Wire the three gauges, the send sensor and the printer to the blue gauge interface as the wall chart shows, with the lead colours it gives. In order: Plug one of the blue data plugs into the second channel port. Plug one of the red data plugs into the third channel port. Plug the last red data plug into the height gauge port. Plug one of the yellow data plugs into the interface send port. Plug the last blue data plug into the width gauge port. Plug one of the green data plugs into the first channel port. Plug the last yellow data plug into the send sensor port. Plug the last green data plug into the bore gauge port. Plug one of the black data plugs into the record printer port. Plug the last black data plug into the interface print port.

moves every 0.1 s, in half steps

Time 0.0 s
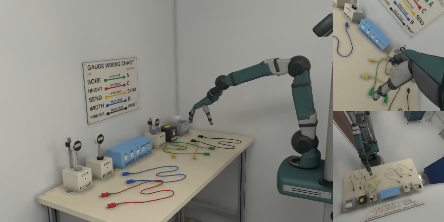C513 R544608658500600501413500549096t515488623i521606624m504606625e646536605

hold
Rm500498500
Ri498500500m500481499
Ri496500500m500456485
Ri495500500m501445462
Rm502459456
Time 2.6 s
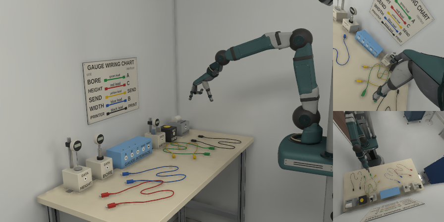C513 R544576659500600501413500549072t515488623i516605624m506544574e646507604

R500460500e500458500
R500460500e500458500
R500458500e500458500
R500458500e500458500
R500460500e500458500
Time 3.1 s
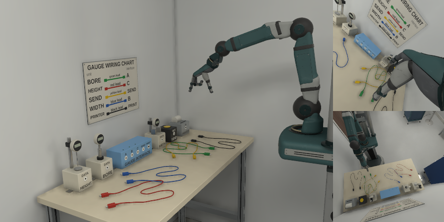C513 R544566658500600501413500549072t515488623i516605624m506544574e646496604

R500460500e500458500
R500458500e500458500
R500462500e500458500
R500470500e498458501
R500482500e498472501
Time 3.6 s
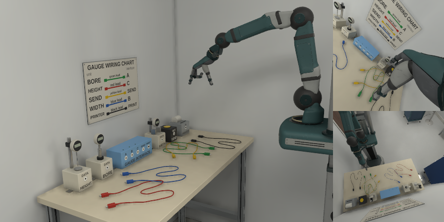C513 R544556658500600501413500549072t515488623i516605624m506544574e646485605

hold
hold
hold
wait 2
B500500501
B497500508
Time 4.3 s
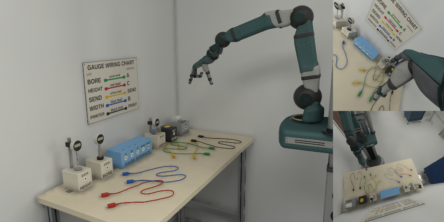C513 R544556658500600501413500549072t515488623i516605624m506544574e646484605

B493500520
B489500534
R503498497 B486499546
R500500498 B482499556
B479499565
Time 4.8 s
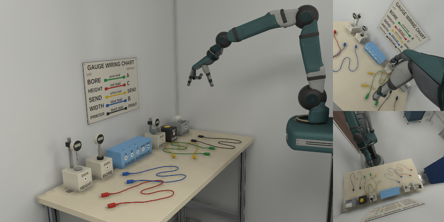C513 R541556639500600500407500537072t515488623i516605624m506544574e650484599

R502498499 B477498571
R500498498 B475498578
B474498578
B474498578
B475498577
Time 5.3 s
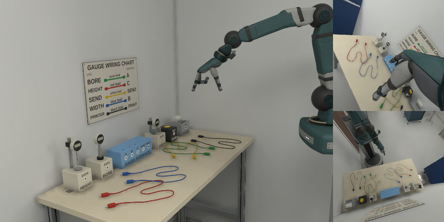C513 R546556597500600501401500510072t515488623i516605624m506544574e660484589

B476498574
R500500500 B478498567
B481499559
B484499548
R498502501 B488499538
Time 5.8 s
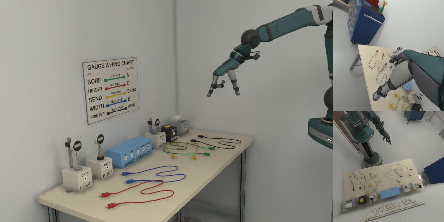C513 R558556565500600501401500487072t515488623i516605624m506544574e672484583

B492499526
R498500501 B496499514
R498500501 B502500509
B513500517
B525500532
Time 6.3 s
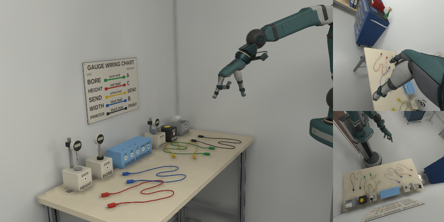C513 R560556556500600501402500481072t515488623i516605624m506544574e672484581

R495502497 B535501549
R497502497 B544502563
R500500498 B551503571
B555504575
R497502497 B556504577
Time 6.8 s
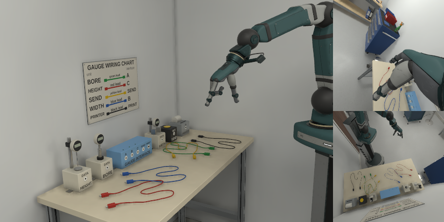C513 R547556521500600500408500460072t515488623i516605624m506544574e652484569

B555504575
B551504569
B545503561
B537502549
B527501534
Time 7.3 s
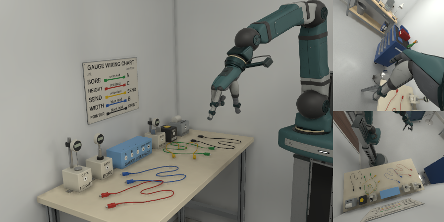C513 R543556479500600501420500440072t515488623i516605624m506544574e633484551

R503498503 B515501519
R501498504 B507501506
B509501500
B520501499
B532501500
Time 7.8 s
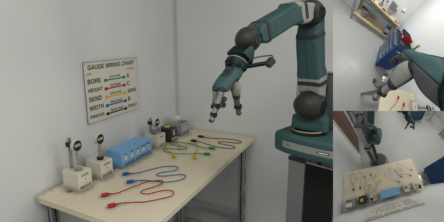C513 R541556471499600500423500437072t515488623i516605624m506544574e628484546

B542501500
B551501500
B559500500
B564500500
B568500502
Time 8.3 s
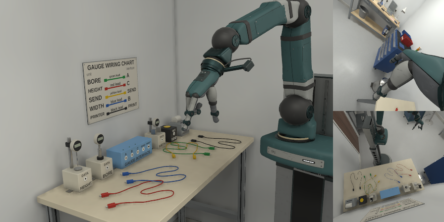C513 R520556453500600500423500436072t515488623i516605624m506544574e607484528

B570501503
B569501503
B568500502
B563500501
B558500502
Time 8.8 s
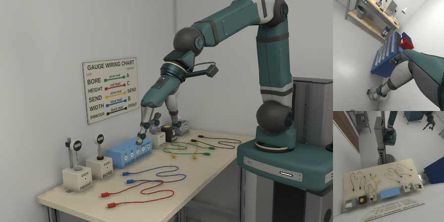C513 R493556429500600501423500436072t515488623i516605624m506544574e580484505

B550500502
B541500502
B531500501
B521500501
hold
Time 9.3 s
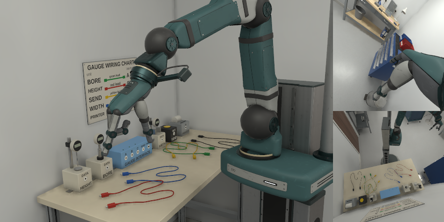C513 R479556415500600501424500435072t515488623i516605624m506544574e565484492

hold
hold
hold
hold
hold
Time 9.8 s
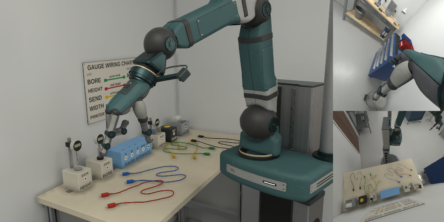C513 R479556415500600501424500435072t515488623i516605624m506544574e565484492

hold
hold
hold
R488506507500504500500t500504501i500496501
R477514517498510500500t500512501i500489501
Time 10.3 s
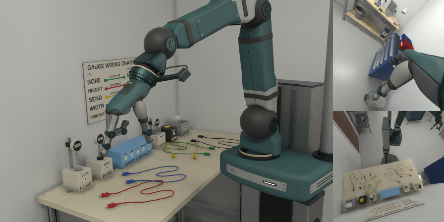C513 R478557416500600500423500436071t515489623i516604624m506544574e564484492

R462522528496516499500t500512501i500488501
R450530537496518499500t500512499i499487495
R440538551494524499500t500510494i500487488
R435544564494528499500t500512486i501487483
R436548577494530500500t500511484i501490487
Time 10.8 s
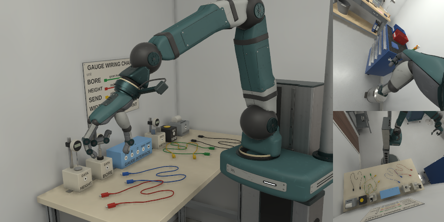C513 R465565426501600496413499451038t516509619i516581614m506544574e559485490

R441550586494530500500t501510488i501490494
R446550592492532500500t501512494i501490499
R451550597492532500500t501510498
R453548598494532500500t501510499i500495500
R453550598494532500500t500500499i500498499
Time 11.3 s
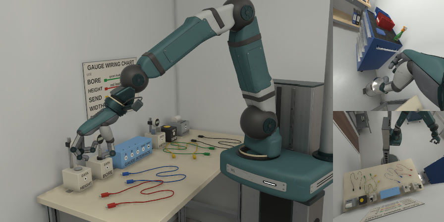C513 R452578448500599489403497478016t517525607i517568608m506544574e553486491

R453550598494532500500t500503498i501492497m500500498
R453550598494530500500t500499500i500498500m500500501
R455550600493530502500t501502501m500500501
R455550600493530502500t500502500i500498500m500500501
R455550598493530502500t501509497i502491496m500500497
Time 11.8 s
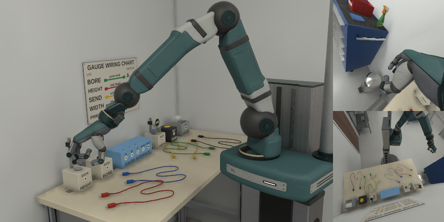C513 R440591471496598483400496506011t517528606i518564607m506544574e542489494

R455550598493530502500t500502499i500498499m500500499
R459550599493528502500t500499501i499504502m500500501
R467548601493528502500
R480548606493530504500
R493546610493530504500i500501500
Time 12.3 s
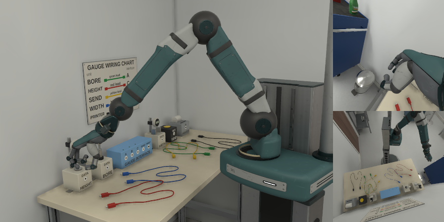C513 R431604495489597478405496532010t517529606i517565608m506543574e530495500

R510542610493530504500
R523538609493530504500
R531538607493530504500
R533538607493530504500
R535538608495530505500
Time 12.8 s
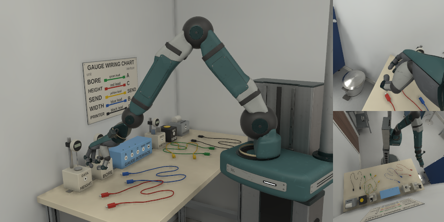C513 R435614522479595476418496557010t517529606i518565608m506544574e526498509

R535538608495530505500
R534536605495530505500
R536538606493532504500
R536538606495532505500
R536538606495530505500
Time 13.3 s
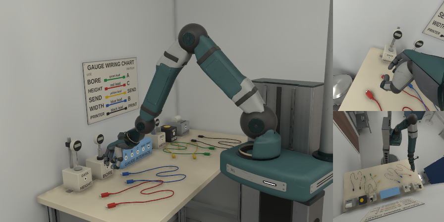C513 R444624548468592477437497577010t517529606i518565608m506544574e523503521

R536538606495530505500
R538540602495530505500
R544546597496530507500
R547552592496528507500
R552558581497526505500
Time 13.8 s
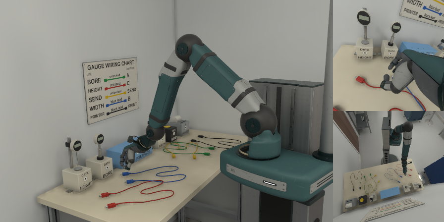C513 R453635573458589482459499591010t517529606i518565608m506544574e521511535

R555560569497524505500
R552556556499520506500
R544546546499516504500
R533534533500512502500
R523524522500508502500
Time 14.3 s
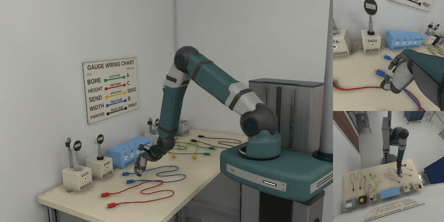C513 R464648587452587488475500597010t517529606i518565608m506544574e521521547

R514514512
R505504505500502500500
R501500502
hold
hold
hold
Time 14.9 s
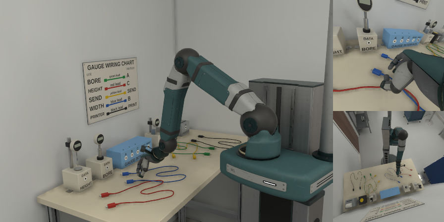C513 R465650588451587488477500597010t517529606i518565608m506544574e521523548

R493506502
R485514502500498500500
R479522503
R478524505500498500500
R484528504
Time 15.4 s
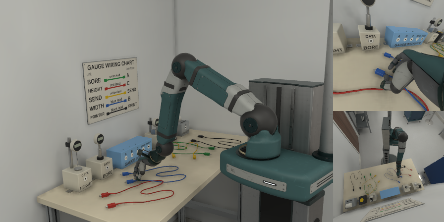C513 R461655589452587488476500597010t517529606i518565608m506544574e518527549

R491530502
R498528500
R498520500
R500510500
hold
Rt500505500i500495500
